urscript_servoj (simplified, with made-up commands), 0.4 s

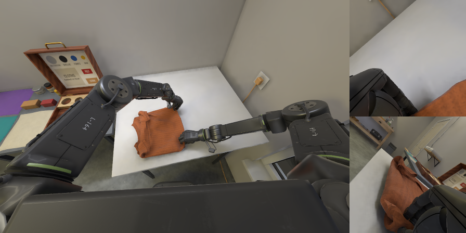R joints 71 44 -128 102 -148 -13 -159, 368 -69 796, 4 34 -94, 12 93 35, 5, tips 13 34 102, 17 51 104, 3 51 104, -11 49 103, -24 49 92. L joints 84 -4 -141 47 -23 26 128, 590 -43 829, -4 9 -99, -39 92 10, 1, tips 12 -25 105, 15 -38 104, 2 -39 106, -10 -38 102, -24 -40 92. Torso joints 779. Base. Head -3 56. Camera 125 -5 1437, 55 -3 -83, -5 -100 0
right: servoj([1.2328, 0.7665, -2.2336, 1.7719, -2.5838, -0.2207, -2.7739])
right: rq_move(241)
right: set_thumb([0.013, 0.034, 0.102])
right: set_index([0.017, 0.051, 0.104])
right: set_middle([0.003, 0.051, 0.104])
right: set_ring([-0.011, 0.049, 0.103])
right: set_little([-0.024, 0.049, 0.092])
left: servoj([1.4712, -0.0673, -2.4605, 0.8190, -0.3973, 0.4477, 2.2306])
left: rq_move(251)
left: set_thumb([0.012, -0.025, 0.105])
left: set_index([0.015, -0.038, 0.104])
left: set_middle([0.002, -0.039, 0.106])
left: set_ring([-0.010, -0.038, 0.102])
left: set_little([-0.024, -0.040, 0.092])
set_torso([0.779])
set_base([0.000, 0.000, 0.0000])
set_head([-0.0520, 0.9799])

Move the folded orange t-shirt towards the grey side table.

right: servoj([1.3485, 0.7757, -2.2945, 1.8693, -2.5731, -0.1302, -2.7257])
right: rq_move(255)
right: set_thumb([0.014, 0.042, 0.099])
right: set_index([0.017, 0.043, 0.102])
right: set_middle([0.003, 0.048, 0.103])
right: set_ring([-0.011, 0.047, 0.102])
right: set_little([-0.024, 0.048, 0.092])
left: servoj([1.4985, -0.0390, -2.4137, 0.8665, -0.4616, 0.4480, 2.2711])
left: rq_move(254)
left: set_thumb([0.014, -0.043, 0.099])
left: set_index([0.016, -0.031, 0.101])
left: set_middle([0.004, -0.034, 0.103])
left: set_little([-0.023, -0.041, 0.092])
set_torso([0.778])
set_base([0.000, 0.000, 0.0004])
